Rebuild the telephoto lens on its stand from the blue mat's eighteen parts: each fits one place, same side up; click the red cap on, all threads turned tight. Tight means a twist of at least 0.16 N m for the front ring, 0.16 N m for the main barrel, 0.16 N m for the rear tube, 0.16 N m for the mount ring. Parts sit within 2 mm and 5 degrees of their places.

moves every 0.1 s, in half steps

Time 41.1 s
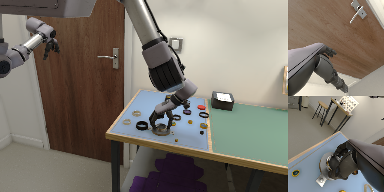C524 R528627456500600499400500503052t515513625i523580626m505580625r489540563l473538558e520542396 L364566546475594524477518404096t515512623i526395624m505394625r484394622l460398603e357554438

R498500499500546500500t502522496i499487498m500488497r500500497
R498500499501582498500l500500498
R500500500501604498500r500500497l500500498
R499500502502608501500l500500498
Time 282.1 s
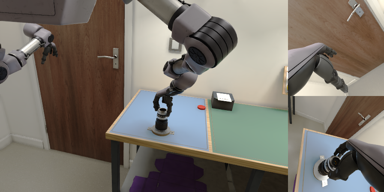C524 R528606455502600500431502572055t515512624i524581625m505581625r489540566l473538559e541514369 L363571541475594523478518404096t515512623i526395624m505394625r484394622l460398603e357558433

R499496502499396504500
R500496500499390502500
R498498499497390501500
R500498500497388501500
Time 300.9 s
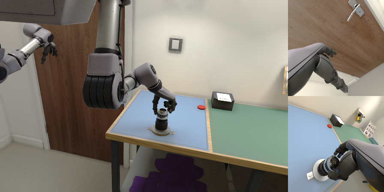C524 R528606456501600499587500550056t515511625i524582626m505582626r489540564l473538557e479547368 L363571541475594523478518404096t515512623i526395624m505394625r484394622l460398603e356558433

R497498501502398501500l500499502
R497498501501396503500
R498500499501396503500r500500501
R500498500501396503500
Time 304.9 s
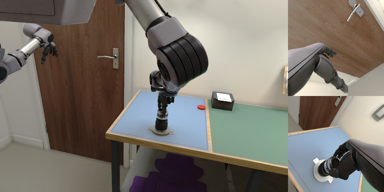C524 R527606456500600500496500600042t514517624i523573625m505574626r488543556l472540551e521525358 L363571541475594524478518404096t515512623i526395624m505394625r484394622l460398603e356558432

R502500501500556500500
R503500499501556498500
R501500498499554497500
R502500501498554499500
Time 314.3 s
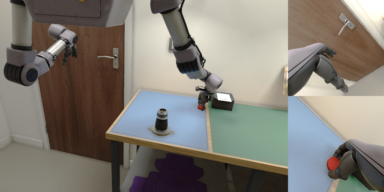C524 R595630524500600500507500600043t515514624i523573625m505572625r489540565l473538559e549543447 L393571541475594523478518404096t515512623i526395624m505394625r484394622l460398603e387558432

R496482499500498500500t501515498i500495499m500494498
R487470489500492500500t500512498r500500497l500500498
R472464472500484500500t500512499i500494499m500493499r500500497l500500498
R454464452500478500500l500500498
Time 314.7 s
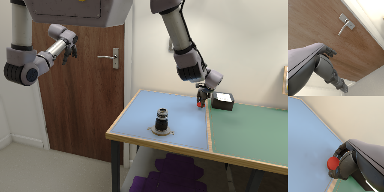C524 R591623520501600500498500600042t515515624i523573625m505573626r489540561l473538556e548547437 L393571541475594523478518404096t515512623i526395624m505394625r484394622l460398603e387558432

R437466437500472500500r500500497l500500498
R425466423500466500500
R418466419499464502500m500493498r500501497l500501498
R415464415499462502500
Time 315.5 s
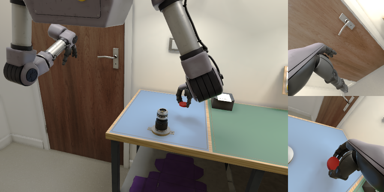C524 R556608484502600501448500585042t515515624i523572625m505573626r488542557l472540551e549547390 L393571541475594523478518404096t515512623i526395624m505394625r484394622l460398603e386558432

R416464414499462502500r500501499l500501499
R416464414499462502500
R418466419499464502500
R427470429499468502500
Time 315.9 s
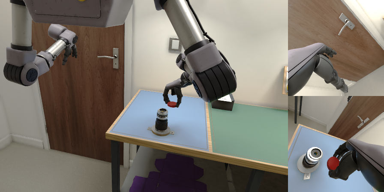C524 R538600466502600501427501568042t515515624i523572625m505573626r488543556l472540551e549539373 L393571541475594523478518404096t515512623i526395624m505394625r484394622l460398603e386558432

R437476437499472504500
R451486451499478504500
R464496465499484502500
R479508481
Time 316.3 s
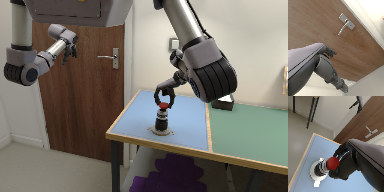C524 R528597456501600501417500556042t515515624i523572625m505573626r488543556l472540551e545536366 L393571541475594523478518404096t515512623i526395624m505394625r484394622l460398603e387558432

R490514492499496502500
R498510499
R500504500
hold
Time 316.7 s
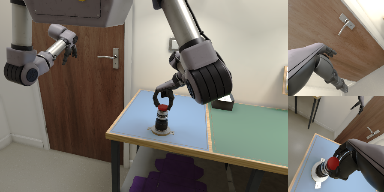C524 R527599456500600501417500556042t515515624i523572625m505573626r488543556l472540551e543537365 L393571541475594523478518404096t515512623i526395624m505394625r484394622l460398603e387558432

R500502500
hold
hold
hold
R500506500503508499500
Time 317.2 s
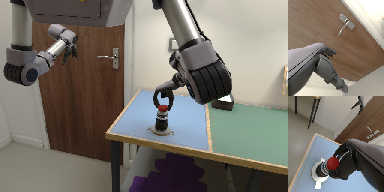C524 R527600456500600501417500556042t515515624i523572625m505573626r488543556l472540551e542537366 L393571541475594523478518404096t515512623i526395624m505394625r484394622l460398603e387558432

R501510498504514500500
R501510498503516499500
R502506501503518499500
R499508502502528501500
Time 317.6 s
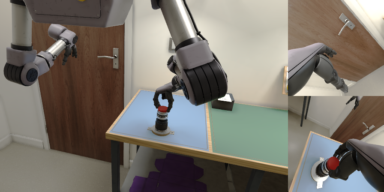C524 R527602456501600503426499567042t515515624i523572625m505573626r488543556l472540551e539537363 L393571541475594524478518404096t515512623i526395624m505394625r484394622l460398603e387558432

R500508500500534500500
R500506500501522498500
hold
R500500500t502512499
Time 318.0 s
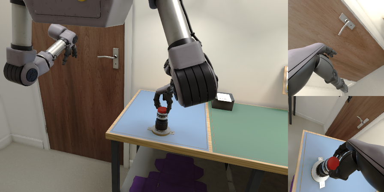C524 R527603456502600503436499577042t515515624i523572625m505573626r488543556l472540551e532537360 L393571541475594523478518404096t515512623i526395624m505394625r484394622l460398603e387558432

hold
hold
hold
Rt501520497i499491499m500490497r500500501l500500501
R500500500500502500500t502529493i499486497m500485495
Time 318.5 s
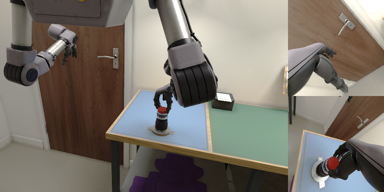C524 R527602456502600503436499577042t516516624i523572625m505572626r488543556l472540551e532537360 L393571541475594523478518404096t515512623i526395624m505394625r484394622l460398603e387558432

Rt502529493
R500502500500502500500t502531492i499484496m500483494r500500499
R500504500l500500499
R500504500
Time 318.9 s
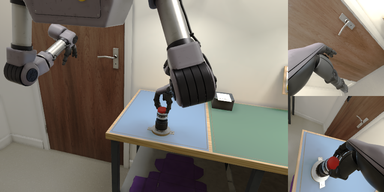C524 R527603456502600503437499577041t515516624i523572625m505572626r488543556l472540551e531537360 L393571541475594523478518404096t515512623i526395624m505394625r484394622l460398603e387558432

R500508500
R500510500
R500510500
R501512498
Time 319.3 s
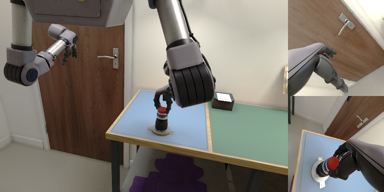C524 R527603456502600503437499577041t515516624i523572625m505572625r488543556l472540551e531538360 L393571541475594523478518404096t515512623i526395624m505394625r484394622l460398603e387558432

hold
hold
R500506500
R500500500
R501498498
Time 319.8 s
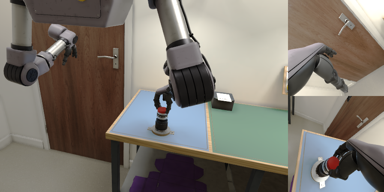C524 R527603456502600503437499577041t515516624i523572625m505572625r488543556l472540551e531538360 L393571541475594523478518404096t515512623i526395624m505394625r484394622l460398603e387558432

R501496498
R500496500
R500496500
hold
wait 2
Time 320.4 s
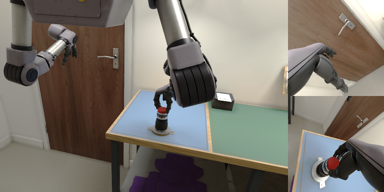C524 R527603456502600503437499577041t515516624i523572625m505572626r488543556l472540551e531537360 L393571541475594523478518404096t515512623i526395624m505394625r484394622l460398603e387558432

R500496500500502500500t501516498i499492499m500492498
Rt500501500i500499500m500499500
R500498500t500499500i500501500m500501500
R502498501500502500500
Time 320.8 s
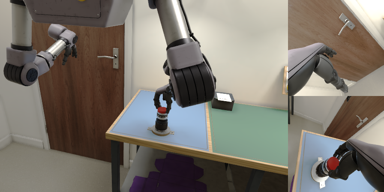C524 R527602456502600503438499578045t515514625i523573626m505574626r488543556l472540551e531537360 L393571541475594524478518404096t515512623i526395624m505394625r484394622l460398603e387558432

Rt500500499i500501500
Rt500499500m500501500
Rt500496500i500505500m500505500r500500501
R501498498t500494500i501510499m500510499r500498505l500499504
R498490499t500493500i501511499m500511499r500499505
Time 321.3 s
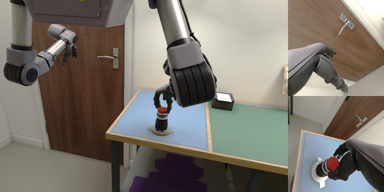C524 R527602456502600503438499579054t515510624i523579626m505579626r488542557l472540551e531537359 L393571541475594523478518404096t515512623i526395624m505394625r484394622l460398603e387558432

R498482499t500492500i501511500m500511499r500499505l500499504
R500474500t500491500i501510500m500510500r500499505l500499504
R502472501t500494500m500507500r500499505l500499504
R500482500t500497500l500499503
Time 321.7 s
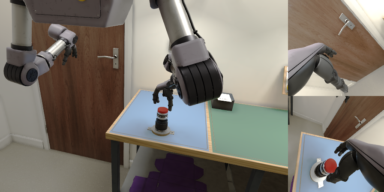C524 R527597456502600503438499579076t515501624i525592625m505592625r489540564l473539557e535535358 L393571541475594523478518404096t515512623i526395624m505394625r484394622l460398603e387558432

R500492500l500499502
hold
R500498500
hold
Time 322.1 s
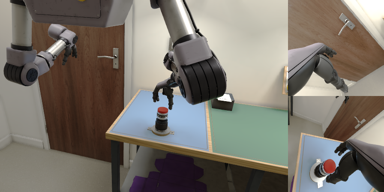C524 R527596456502600503438499579078t515500624i525593625m505593625r489540566l473538559e536534358 L393571541475594523478518404096t515512623i526395624m505394625r484394622l460398603e387558432

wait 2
R500490500e498492499 L500490500e500490500
R500474500e498474499 L500474500e500474500
R500460500e502460501 L500458500e499460502
R500452500e506454500 L500450500e499458504
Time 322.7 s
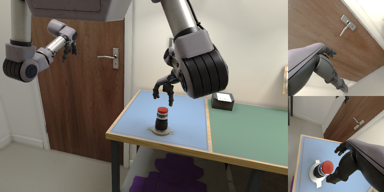C524 R527590456502600503438499579078t515500624i525593625m505593625r489540566l473538559e536529358 L393565541475594523478518404096t515512623i526395624m505394625r484394622l460398603e387554432

R500450500e509454499 L500450500e500460504
R500456500e503458499 L500456500e501460503
R500464500e498462499 L500464500e500462500
R500470500e493466502 L500470500e501460496
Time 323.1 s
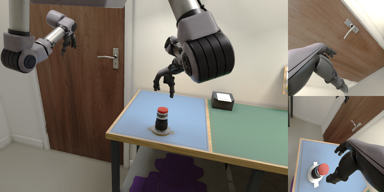C524 R527580456502600503438499579078t515500624i525593625m505593625r489540566l473538559e537520358 L393555541475594523478518404096t515512623i526395624m505394625r484394622l460398603e386545433

R502484501e490478503 L500484500e500470494
R500496500
hold
R500498500
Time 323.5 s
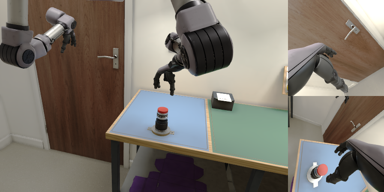C524 R527578456502600503438499579078t515500624i525593625m505593625r489540566l473538559e536517358 L393554541475594523478518404096t515512623i526395624m505394625r484394622l460398603e387541432

hold
hold
hold
hold
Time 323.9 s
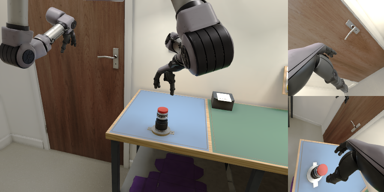C524 R527578456502600503438499579078t515500624i525593625m505593625r489540566l473538559e536517358 L393554541475594523478518404096t515512623i526395624m505394625r484394622l460398603e386541432

hold
hold
hold
hold
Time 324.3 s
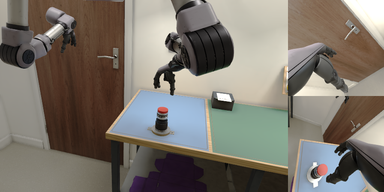C524 R527578456502600503438499579078t515500624i525593625m505593625r489540566l473538559e536517358 L393553541475594523478518404096t515512623i526395624m505394625r484394622l460398603e386541432

done
